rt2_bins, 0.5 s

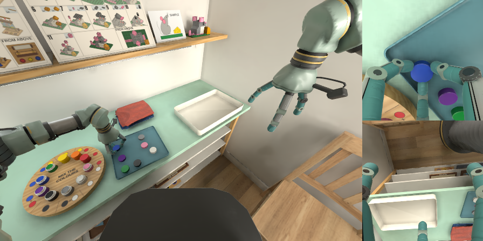R 423 -306 1114, 0 0 -100, 0 100 0, 142, tips 0 -82 147, 71 41 147, -71 41 147. L 503 347 798, 0 0 -100, 48 -88 0, 31, tips 0 23 146, 21 -12 146, -20 -11 146. Base. Camera 108 -1 1379, 72 -1 -69, -1 -100 0

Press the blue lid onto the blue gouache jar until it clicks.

0 128 128 128 128 128 128 0 128 128 128 128 128 128 128 128 128 113 151 166 128 128 128 226 128 128 128 128 128 128 128 128 128 128 128 128
